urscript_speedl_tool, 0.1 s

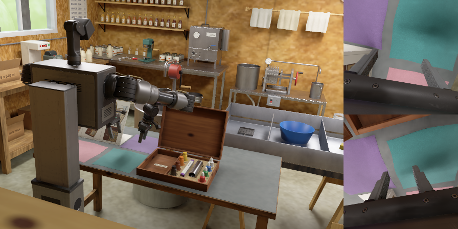R -136 804 1844, -23 97 8, -35 0 -94, 49. L -310 804 1909, 23 97 -9, -35 0 -94, 91. Base. Camera 924, 2 32 95, 100 -6 0

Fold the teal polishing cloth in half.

speedl(in_tool([0.018, 0.001, 0.080, -0.01, 0.14, 0.00]), a=5) # right
rq_move(148) # right
speedl(in_tool([-0.018, 0.002, 0.078, 0.00, -0.16, 0.00]), a=5) # left
rq_move(60) # left
set_base([0.000, 0.000, 0.00])
